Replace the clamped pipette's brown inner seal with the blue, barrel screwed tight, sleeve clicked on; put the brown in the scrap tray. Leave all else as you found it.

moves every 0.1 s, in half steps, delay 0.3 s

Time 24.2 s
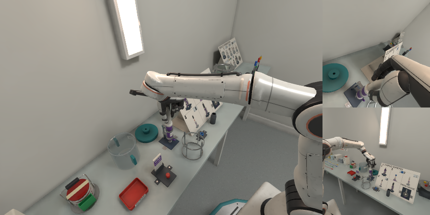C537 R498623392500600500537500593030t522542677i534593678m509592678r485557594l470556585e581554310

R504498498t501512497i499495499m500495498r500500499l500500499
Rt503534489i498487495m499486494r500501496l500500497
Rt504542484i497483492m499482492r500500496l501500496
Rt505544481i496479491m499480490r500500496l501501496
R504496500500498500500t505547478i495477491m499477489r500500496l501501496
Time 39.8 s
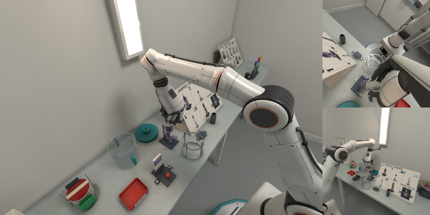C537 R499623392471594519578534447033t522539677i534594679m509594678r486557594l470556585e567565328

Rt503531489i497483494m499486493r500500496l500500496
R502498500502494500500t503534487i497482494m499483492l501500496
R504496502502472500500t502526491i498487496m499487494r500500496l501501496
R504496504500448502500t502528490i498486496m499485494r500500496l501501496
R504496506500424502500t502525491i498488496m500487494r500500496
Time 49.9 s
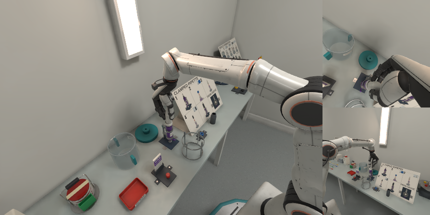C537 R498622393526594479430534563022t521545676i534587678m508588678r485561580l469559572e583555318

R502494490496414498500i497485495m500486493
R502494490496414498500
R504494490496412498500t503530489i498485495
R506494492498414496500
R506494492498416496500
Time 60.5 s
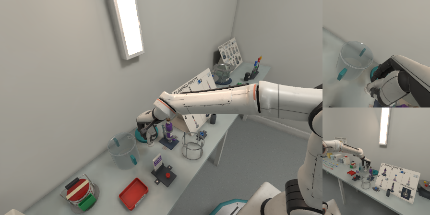C537 R472645376501600500430501571016t521549675i534585677m508588677r486562579l469560572e585552307

R504526500t505534486m499482492
R504512500t504530488i497485494m500484493
Rt503523492i497488496m500487495
Rt503525490i497487495m500487494
Rt504531488i497484494m499484493
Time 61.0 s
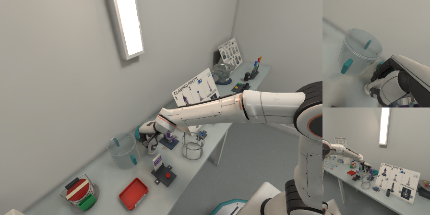C537 R472660375500600500430500571016t522549675i534585676m508588677r486562579l469560572e581554310

hold
Rt501514496i499493498m500493498
R502498500t500499500i500501500m501500500
R502496500t500499500m500501500
Rt500499500i500502500m500502500
R502496500t500499500i500502500m500502500
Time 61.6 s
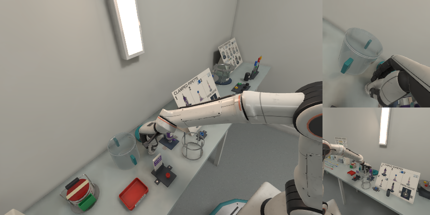C537 R472661375500600500430500571017t522548675i534585676m508587677r486562579l469560572e581554310

R502494500t500497500i500504500m500504500
R502480500t500492500i499508500m500507500r500497506l501498505
R502462500i499507501m500505501r500498505l500498504
R502434500t500496501i500503501m501502501r500497508l501497507
R502410498r500500506l500500505
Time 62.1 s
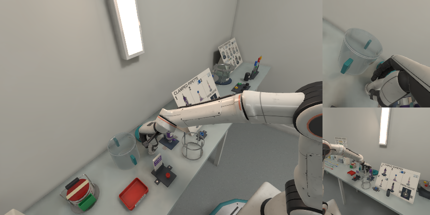C537 R472660376500600500430500571027t522543676i534590677m508592677r486562579l469560572e581554310

R506394502l500501504
R514392507r500500503l501500502
R525392515r500500503l501500502
R535396521i500501500r500499502
R543406528r500499502l500499502
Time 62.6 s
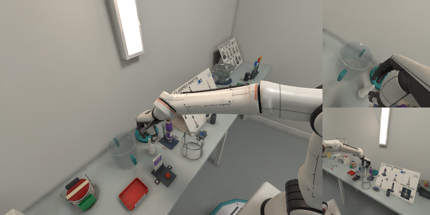C537 R472639376500600500430500571036t522538677i534595678m509596678r486559589l469558581e587552307

R549420530
R563442538500496498500r500499502
R576464547500492498500l501499501
R574488547500492500500
R561508536500494500500
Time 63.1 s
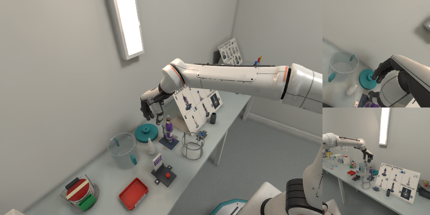C537 R483614383500600500430500571037t522538677i534596678m509596678r486558593l469556584e594550304

R541534524500496498500
R522556511
R508564502
R502550500
R502528500
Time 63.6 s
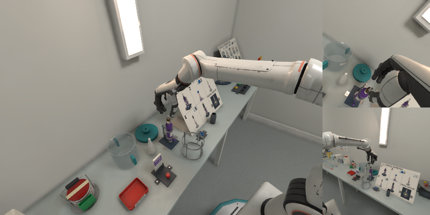C537 R498616392500600500425500567037t522538677i534596678m509596678r486557594l470555585e600549302

R502510498
hold
hold
Rt500501500m500498500
Rt500505500i500496500m500494500
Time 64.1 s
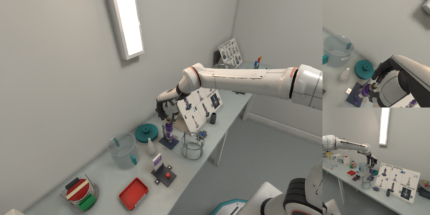C537 R498626392501600500426500567037t522538677i534596678m509596678r486557594l470555585e599549302

hold
Rt500505500i500496500m500494500
Rt500504500i500496500m500494500
Rt500504500i500496500m500494500
Rt499504500i500496500m500494500
Rt499504500i500496500m500494500
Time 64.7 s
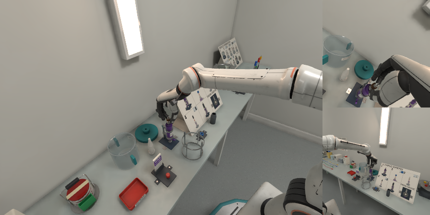C537 R498626392501600500426500567025t522543677i534591678m509588678r486557594l470555585e599549302

Rt500505500i500496500m500494500
Rt500500499i500496500m500499499
Rt500499499i500496500
Ri500496500
Ri500495500
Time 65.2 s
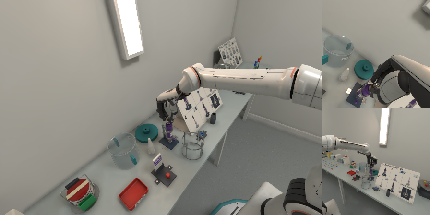C537 R498626392501600500426500567014t521548677i534585678m510581679r486557594l470555585e599549302

Ri500495500
Rt500503499i499499499m499498499r500500499
Rt501508498i499498498m499496498r500500496l500501497
Rt501509498m499495498l501501496
R502488500i499497499r500500496l501501496
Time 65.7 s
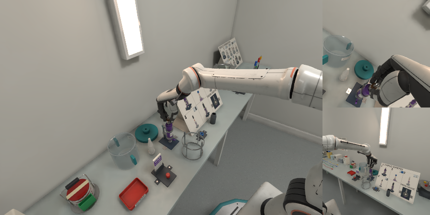C537 R498626392501600500426500567014t521546676i534580678m509582678r486557594l470555585e599549302

R502476500i499496499r500500496l501501496
R502468500r500500496
R502468500t500507498r500501496l500501497
R502468500t500508498r499501496l500501497
R502464500i499495499r499501496l500501497
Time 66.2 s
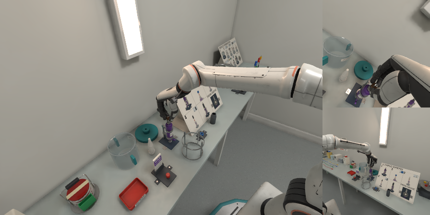C537 R498623392501600500426500567011t522548676i534581678m508581678r486557588l470557579e600549302

R500458496r500501496l500501497
R496448490500498502500t500509498m500495498r500501497l500501497
R489458476504496506500i499495498r500502498
R480478457506496508500r499502498
R468498435510494512500t500510497
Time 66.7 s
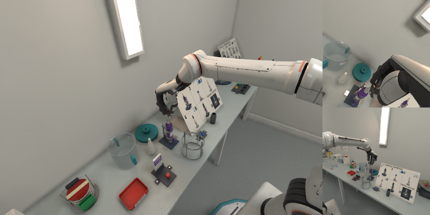C537 R498613392500600500426500567011t521548676i534580678m508581678r486558582l469559574e600549302

R459510420511492516500t500511497m500495498r499502499
R455516410513492519500r500501499
R455518408513492519500i499495498
R453520408513490519500
R453524410511490516500
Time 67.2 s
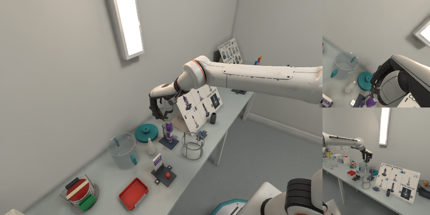C537 R489610377489599508423487562011t521548676i534580678m509581678r485561580l469559572e607549295

R453532412506492510500
R453540416498494502500
R451548420494494496500
R451552424494494492500
R453552424492494490500
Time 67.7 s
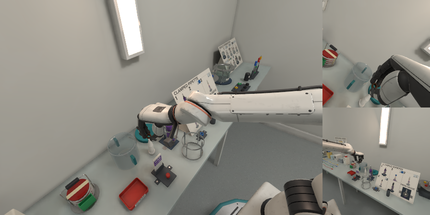C537 R476617353476596517421471554011t521548676i534580678m509581678r486561579l469559572e616549291

R453552422492494492500
R460558433494496494500
R464572441494498494500
R474582455
R481584467
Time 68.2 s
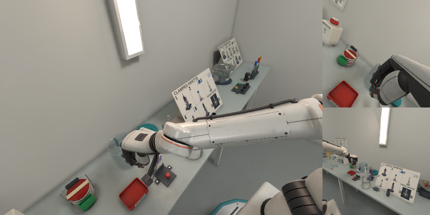C537 R464630333483598512417479552011t521548676i534580678m509581678r486561579l469559572e604549296

R489570478
R495548486500498502500
R498526490
R500508496
hold
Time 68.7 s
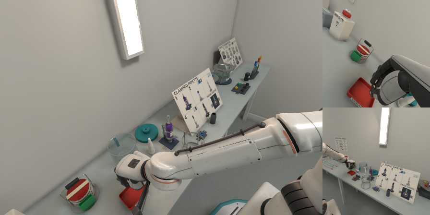C537 R457652321486599509416483551011t521548676i534580678m509581678r486561579l469559572e590550297

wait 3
R502498502
hold
R502498502
hold
hold
R500514500
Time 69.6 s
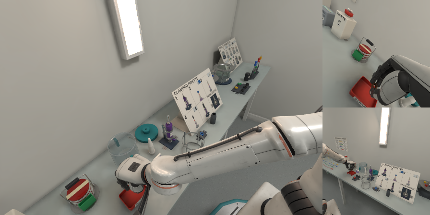C537 R456654320486599509416483551011t521548676i534580678m509581678r486561579l469559572e589550297

R498532502
R498548502
R500550500
R502544500
R500528500
R502512500
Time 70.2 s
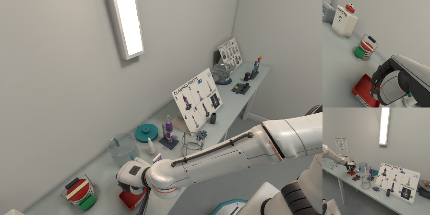C537 R456662321486599509416483551011t521548676i534580678m509581678r486561579l469559572e585551297

hold
R502498500
hold
Rt500508498i499497499m500496498
Rt500503499i500499499m500498499
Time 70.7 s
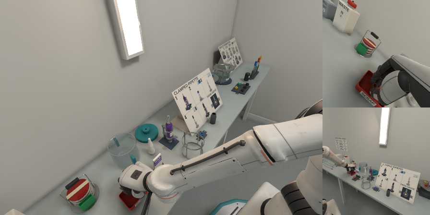C537 R455667321486599509416483551011t521548676i534580678m509581678r486561579l469559572e581552297

R502496500t500499500i500501500m500501500
Rt500499500i500501500m500501500
R502492500t500498500i500502500m500502500
R502480500t500498500i500502500m500502500
R502464500t500496500i500504500m500504500
R504442502t500498500i500505500m500505500r500499502l500499502
R508424506t501500500r500495505l501496504
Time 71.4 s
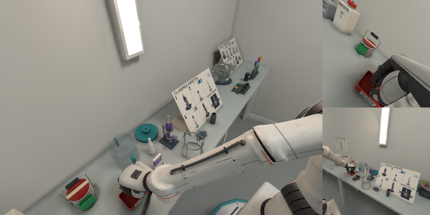C537 R455667321486599509416483551014t521547676i534581678m509582678r486561579l469559572e581552297

R512410508i500503500r500497508l500499506
R514408511r500499505l501499504
R514408511r500500503l500501505
R514408513r500500503
R514408513l500500504
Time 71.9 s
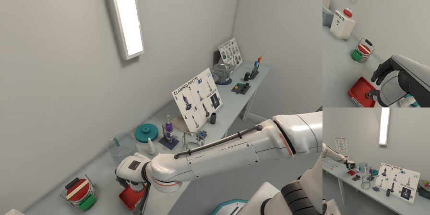C537 R456653321485598509416483551023t521544676i534587677m509588678r486557583l469556575e591550297

R514414511r500500503
R512430508r500500503
R510444508r500500503l501499501
R506470504r500500503l501499501
Rl501499501
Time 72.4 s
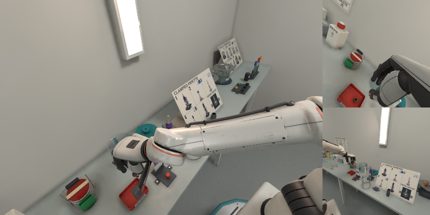C537 R460626325485598509416483551023t521544676i534588677m509588678r486557590l469557583e601549296

hold
hold
Ri500501501
Rt500494502i500509503m500496497
Rt499476504i497528505m498480479
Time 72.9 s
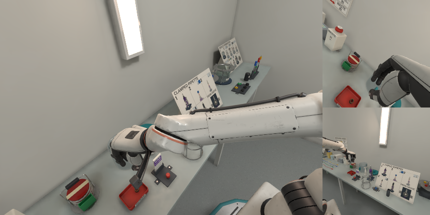C537 R461619325486599509416483551023t521544676i534588677m509588678r486557594l470556584e603549296

Rt499456502i495544501m499472453
Rt500451497i491545495m500484444
Rt501465495i492530494m502497457
Ri493514496m501501478
Rm501499491
hold
